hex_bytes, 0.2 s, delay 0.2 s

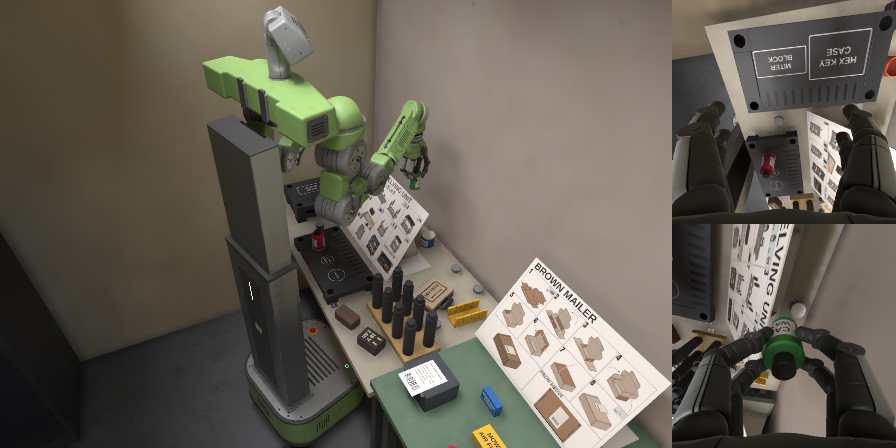R 271 943 1478, 8 100 0, 75 -6 66, 22, tips 19 -18 146, 18 20 146, -18 19 146, -18 -19 146. L -126 1022 1760, 0 100 0, 97 0 24, 126, tips 18 74 147, 18 -74 147, -18 -74 147, -18 74 147. Base. Camera 2022, -2 62 78, 100 3 0

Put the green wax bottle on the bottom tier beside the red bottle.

A3E79274C7FD81487DF0E8008008008008008008008008008008008008047FF802800800800000800800800800800800800800800800800800800800800
